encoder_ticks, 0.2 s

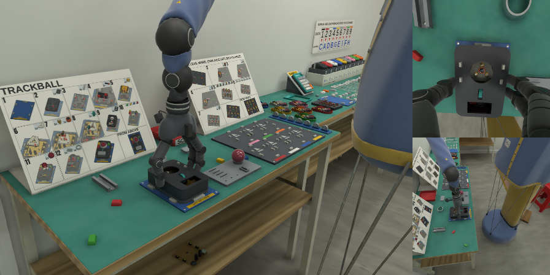R joints 101 11 -126 115 -55 -4 -62, 586 33 43, 1 0 -100, -32 -95 -1, 98, tips 0 -61 177, 15 59 178, -15 59 178. Torso joints 750. Camera 165 733 483, 40 -83 -38, -90 -44 3
3193,2174,617,3358,1422,1998,1342,98,0,-61,177,15,59,178,-15,59,178,750

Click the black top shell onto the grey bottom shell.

3189,2174,615,3354,1424,1994,1338,83,0,-34,174,15,37,177,-15,37,177,749
